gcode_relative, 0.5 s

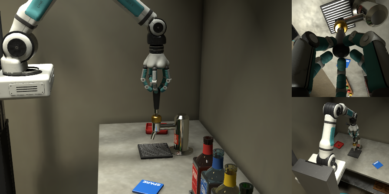R 588 -32 286, 0 0 -100, 24 -97 0, 33, tips 0 -24 146, 23 -10 146, 17 19 146, -12 21 146, -23 -6 145. Camera 264 -1392 623, 19 95 -26, 98 -20 0

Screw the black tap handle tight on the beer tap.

G91 G1 X-57.6 Y3.2 Z77.5 A-0.1 B0.0 C-0.5 S74.0
M100 (thumb) 0.0 -17.6 0.1
M100 (index) 17.9 -3.7 0.4
M100 (middle) 9.0 15.1 0.0
M100 (ring) -12.0 12.9 0.0
M100 (little) -17.5 -7.0 0.6
